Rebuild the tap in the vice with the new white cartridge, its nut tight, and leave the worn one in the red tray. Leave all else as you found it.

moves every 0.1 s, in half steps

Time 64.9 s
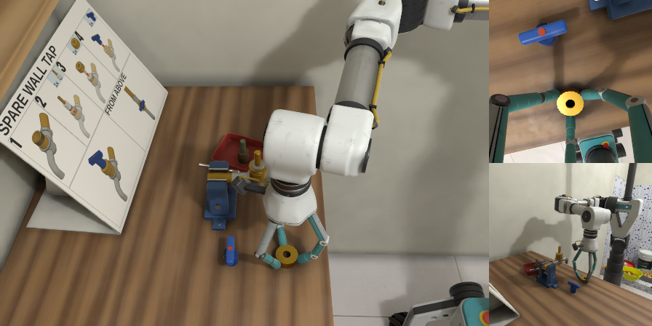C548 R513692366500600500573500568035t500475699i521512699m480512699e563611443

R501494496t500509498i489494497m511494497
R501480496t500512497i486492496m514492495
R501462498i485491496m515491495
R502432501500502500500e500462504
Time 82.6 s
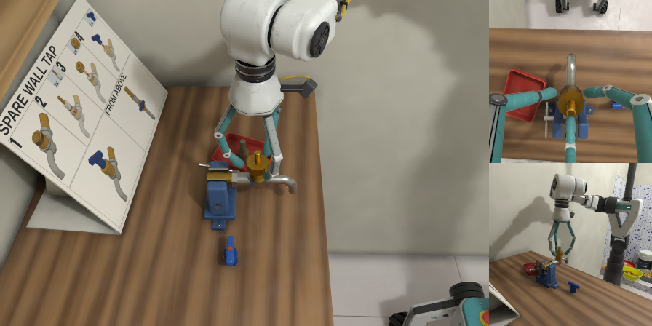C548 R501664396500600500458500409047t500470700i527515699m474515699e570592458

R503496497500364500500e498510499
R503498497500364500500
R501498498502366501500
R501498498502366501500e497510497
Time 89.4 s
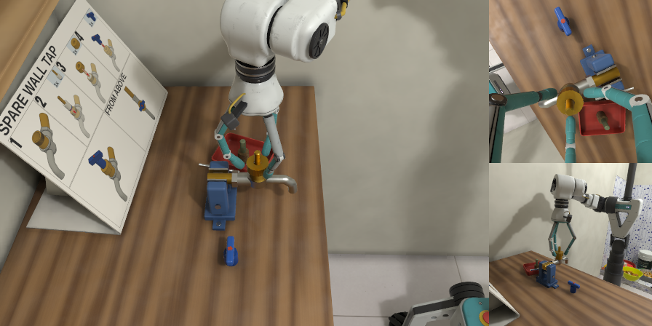C548 R501664397500600500447500585047t500470699i526515699m474515699e571586457

R503498497500372500500e496516500
R503498497500372500500
R503498499502370501500
R503496499502370501500e497516501
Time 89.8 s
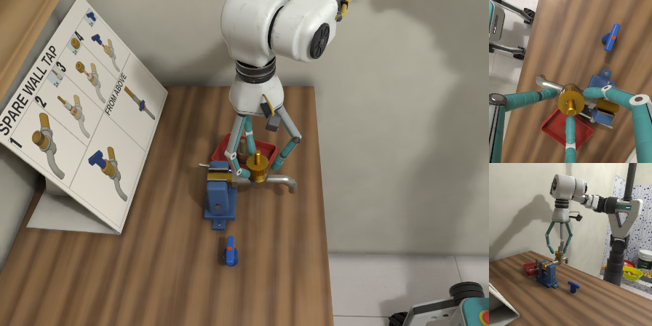C548 R501664397500600500402500522047t500470699i526515699m474515699e570589458

R503496499500370500500
R501496496500372500500e496514499
R501498496500372500500
R501498498500372500500e496514499
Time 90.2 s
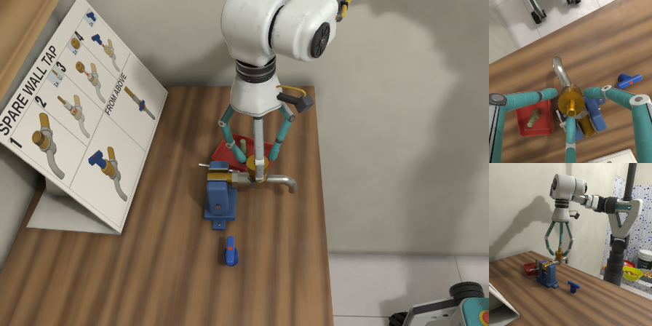C548 R501664397500600500416500445047t500470699i526515699m474515699e570591458

R503498499500370500500
R503496499502370501500e498508499
R503498497502372501500
R503498499502372501500
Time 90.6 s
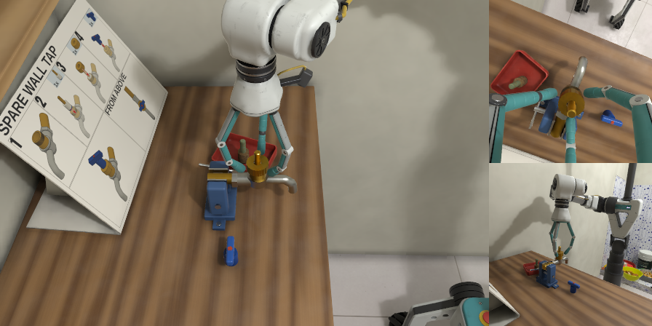C548 R501664397500600500490500400047t500470699i526515699m474515699e570593459

R503498499500372500500e496514499
R503498499500370500500
R501498498500372500500e500508500
R501498496500372500500t500504500i496498500m504498500
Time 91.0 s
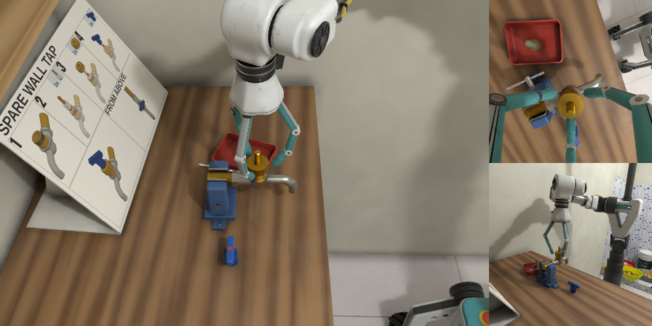C548 R501664397500600500557500418047t500470699i526515699m474515699e570595459

R501498498500372500500
R503498497500382500500t500504500i496498500m503498500e500506500
R503498499502404501500t500504500i496498500m503498500
R503496499502434501500t500504500i496498500m499500500
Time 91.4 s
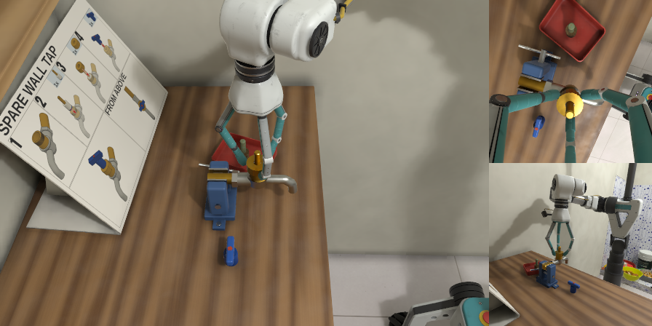C548 R501664397500600500598500481037t500475699i520512699m477513699e569596459

R503496497500466500500t500499500i496498500
Rt500501500i499499500m502499500
Rt500510498i491493497m512494497
Rt500517495i483489493m520489494
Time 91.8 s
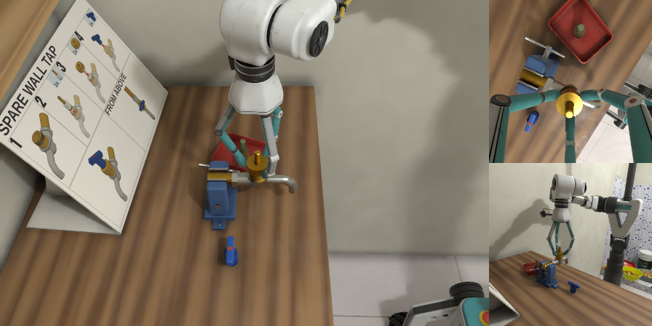C548 R501664397501600500600499490035t500476700i519511699m478513699e569596459

Rt500514496i485491495m515491495
R503498497499512502500t500515495i483489493m517489494
R503498497500534500500t500516495i482488493m519488493
R503498497500566500500t500517495i481488493
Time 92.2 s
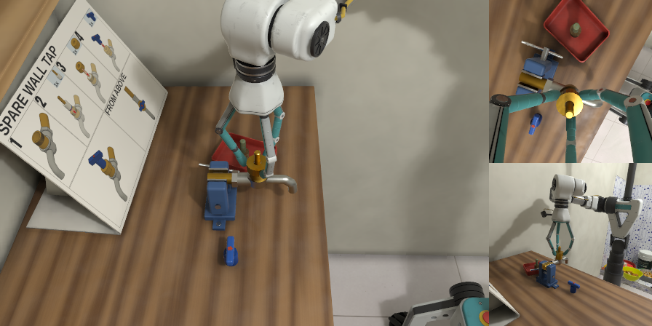C548 R501664397500600499598500483033t500476699i519510699m479513699e570596459

R501496498500598500500i480489493m518487494e499494497
R503496499502622501500i479489492m518486493
R503496499502632501500t500518495i478489492m519485493
R501498498500634500500i478488492m520484493e501490498
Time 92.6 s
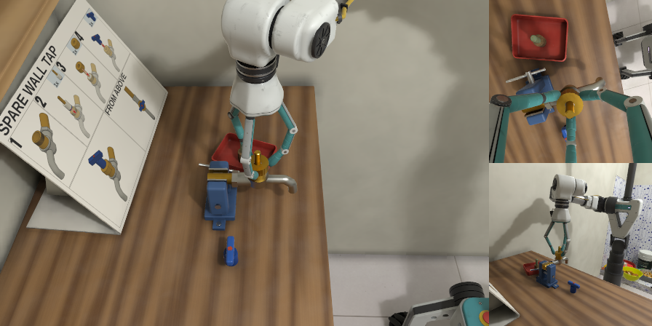C548 R501664397500600500558500419033t500477699i518511699m479513699e570595459

R501498498500634500500t500518494m520484492
R501496498500636500500t500519494i476486491m522483491
R500498500500636500500t500520494i475485490m523482491e499494497
R500496500500636500500
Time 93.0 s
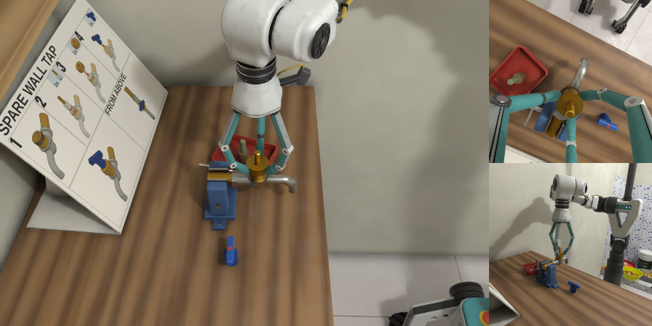C548 R501664396500600500489500401033t500477699i519511699m479513699e570594459

R500496500500636500500m522481491
R500498500500636500500e500488496
R501498503502636501500
R501496503502626501500
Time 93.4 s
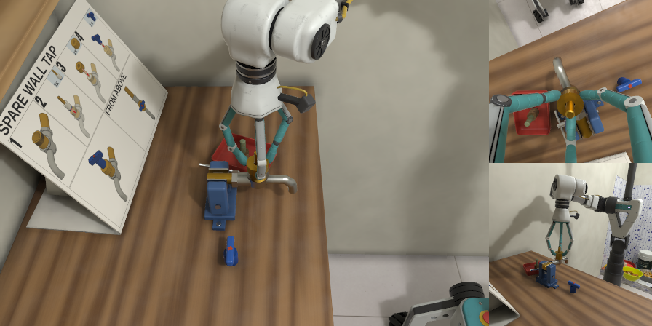C548 R501664396500600500419500441033t500477699i519511699m479513699e570591458

R501498503500606500500
R501498503500590500500e501494498
R503498503500582500500
R503496503500574500500
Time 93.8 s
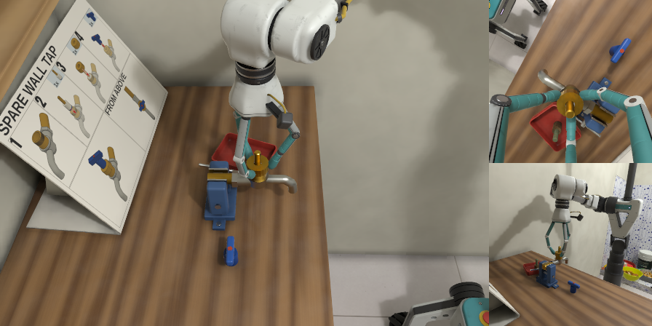C548 R501665396500600500400500504033t500477699i519511699m480513699e570590458

R503498503500564500500i474486490m521480491
R503498503500554500500
R503498503503550499500e501492496
R504496501503548499500i473488490m520480491
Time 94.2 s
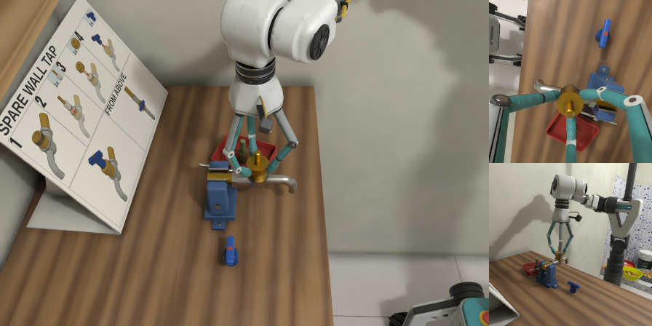C548 R501665396500600500407500538033t500477699i520510699m481513699e570589458

R504496501501548498500
R504498501500542500500m518479491
R506498502500532500500
R503496499500490500500i471490490m518477491
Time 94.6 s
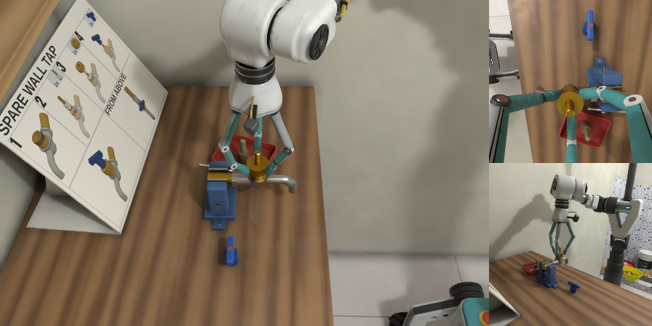C548 R501665396500600500418500557033t500477699i521509699m481514699e570588458

hold
Ri470491489m517477491
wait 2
Rt501528490i464483484m528473485
Rt500536486i456478477m538468479
R504496500502502501500t501536485i455478476m538468478
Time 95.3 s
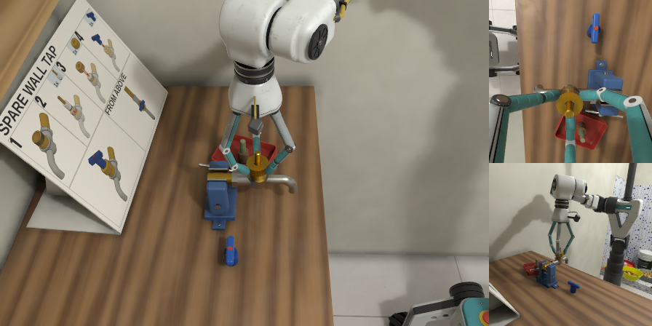C548 R501665396500600500413500549033t500477699i518511699m479512699e570589458

R504496500502506501500
R504496500500510500500m538467478
R504496500500512500500
R504496501500514500500
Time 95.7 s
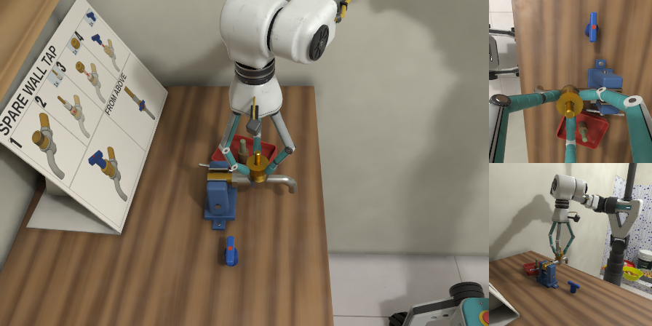C548 R501665396500600500415500553032t500477698i519510699m480512699e570589458

R504496500500514500500
R504496500501516498500
R506496500501516498500i454480476m537465478
R506496500500514500500
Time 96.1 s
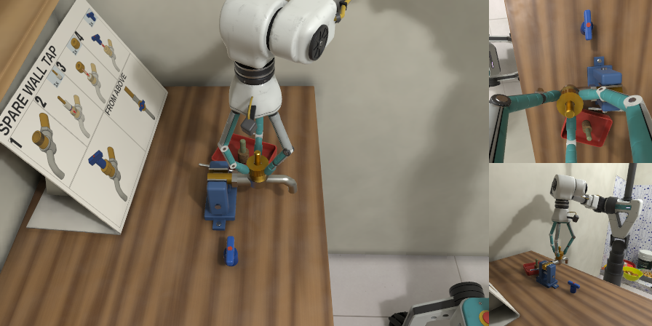C548 R501665396500600500420500561032t500477698i519510699m480513699e570589457

R506496500500514500500
R506496500500514500500t501535486i453480476m536464478
R506496500501516498500e500494496
R506496500501516498500
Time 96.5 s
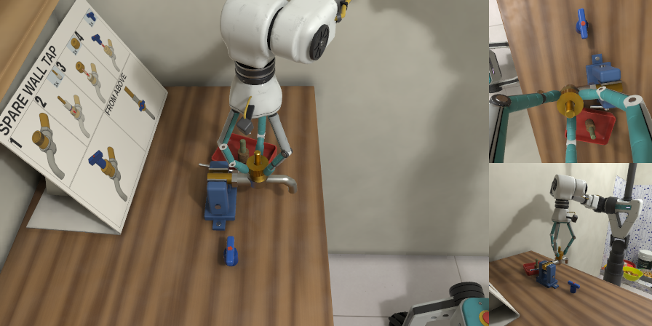C548 R501665396500600500425500566032t500477698i519509699m481513699e570588458

R506496500500516500500t501535486i452482476m535463478
R506496500500516500500t501535486m534462478
R506496500500516500500
R506496500501514498500
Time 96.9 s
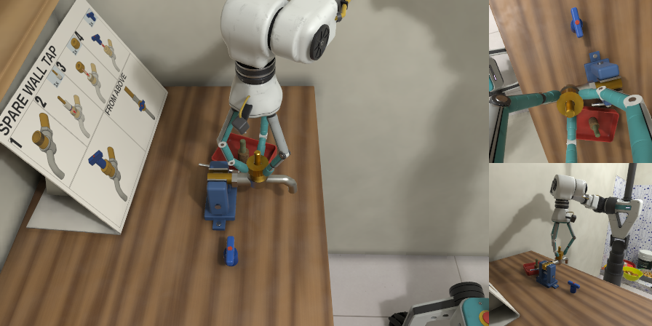C548 R501665396500600500431500572032t500477698i520509699m481513699e571587458

Rt501535487i451484476m533461478
hold
hold
Rt501522493i469488488m524481489
R506494500t500504499i494498499m504495499
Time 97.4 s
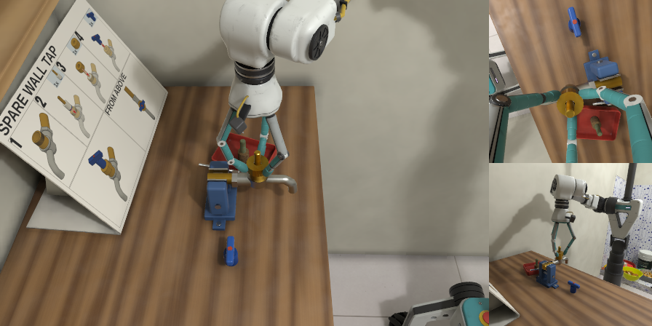C548 R501665396500600500434500575032t500477698i520509699m482514699e570587458

Rt500499500i501500500m499500500
Rt500498500i500501500m497499500
Rt500498500i499501500m497500500
R503494499t500498500i499502499m497501500
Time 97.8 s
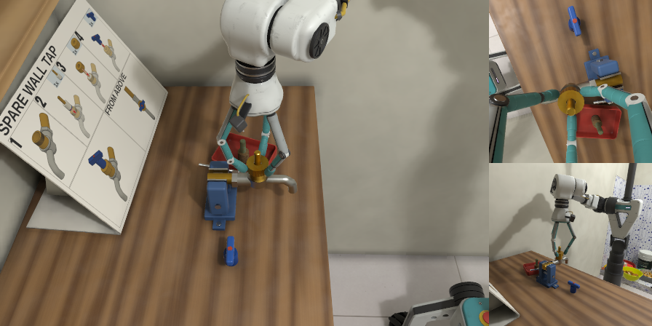C548 R501664397500600500435500576039t500474699i525509700m479515699e571587458

R503478499t500493500i505506499m493503500
R503460497i505508499m493502500
R503440497
R502432494t500499501i501502501m497500501
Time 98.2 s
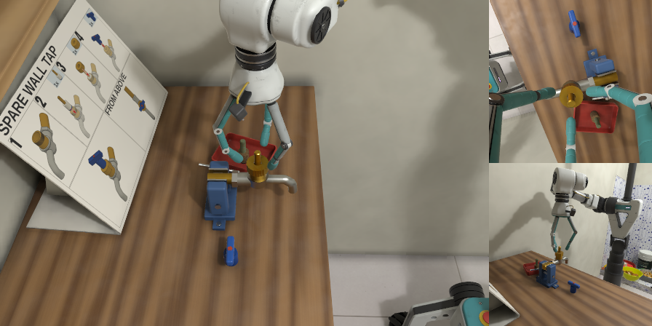C548 R501657397500600500435500576053t500467699i530517699m472517699e571585457

R495436481500504500500
R486450460500506500500e489478453
R475474428500510500500e476490424
R463494404502510501500e468498395
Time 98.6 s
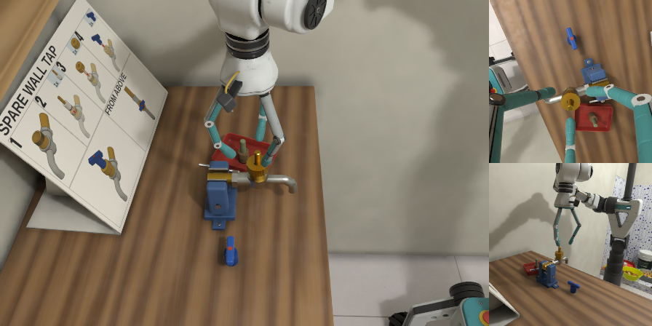C548 R498649389500600500438501578054t500467700i529517700m471517700e569581450

R458522389502512501500
R457544391502512501500
R466572407499512502500
R473592427499510502500
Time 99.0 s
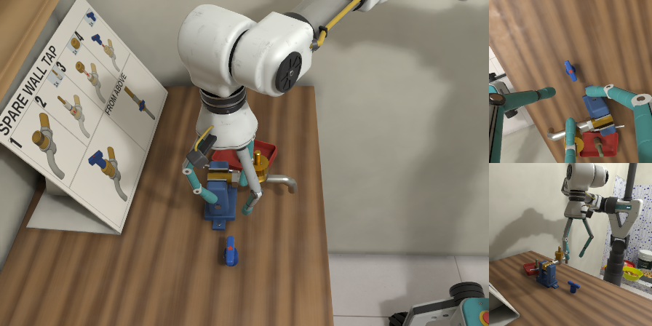C548 R491659371501600500444500583054t500467700i529517700m471517700e564585429

R482602452499510502500
R490600470499510502500t500499500e491552468
R497580486499512502500e493540484
R500556494499512502500
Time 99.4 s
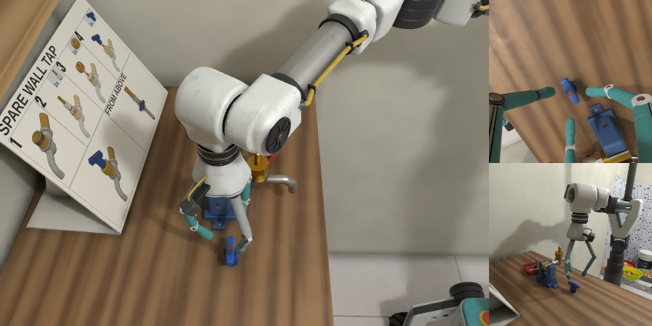C548 R489676365501600500449500586054t500466700i529517700m471517700e561595422

R503530497
hold
hold
hold
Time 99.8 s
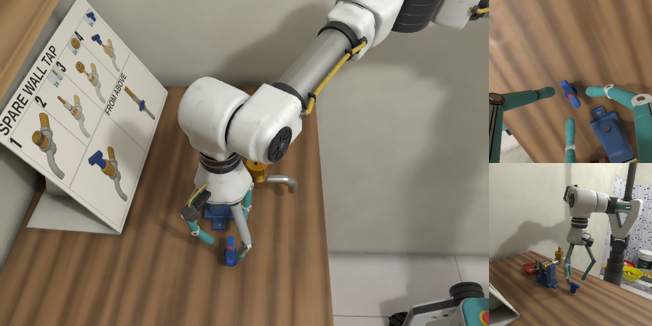C548 R489678365500600500451500587054t500466700i529517700m471517700e561597422

R501514498
R503532499
R503548499
R503550497t500503500i497498500m503498500
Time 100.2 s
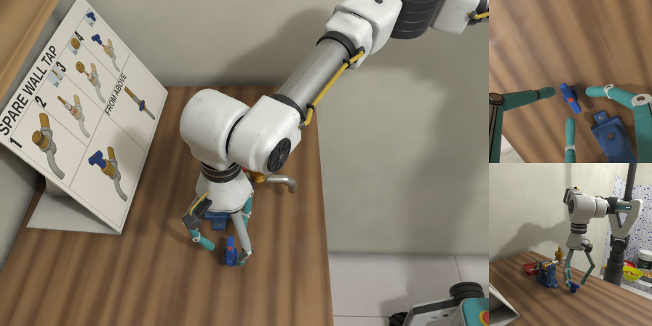C548 R488685365500600500451500587054t500466700i529517700m471517700e561600422

R503548497t500505500i495497500m505497500
R503540497t500505500i495497500m505497500
R501526498t500506500i495497500m505497500
Rt500503499i497498499m503498499
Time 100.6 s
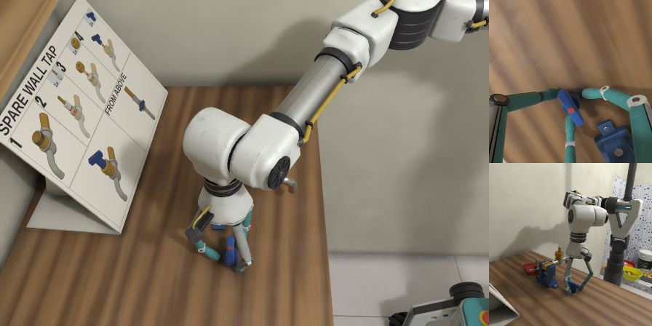C548 R489691365501600500451501587039t500474700i523513700m477513700e561604422

R503500499t500507498i491495497m509495497
Rt500504500i496498500m503498500
Ri497499501m503499501
Rt500502501i499499501m501499501
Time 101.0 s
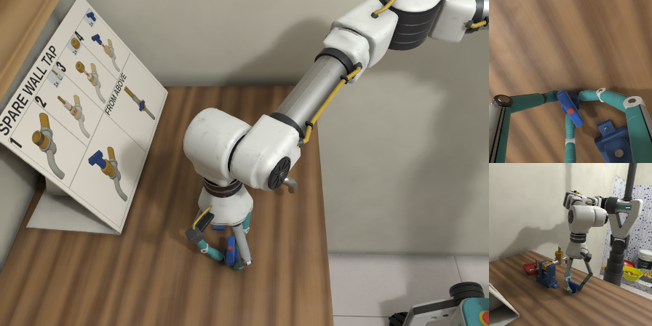C548 R489692365500600500451500587030t500478699i518511699m482511699e561604422

Rt500504500i496498500m504498500
Rt500505500i496497500m504498500
Rt500505500i496498500m504498500
Rt500499500i501500500m504498500
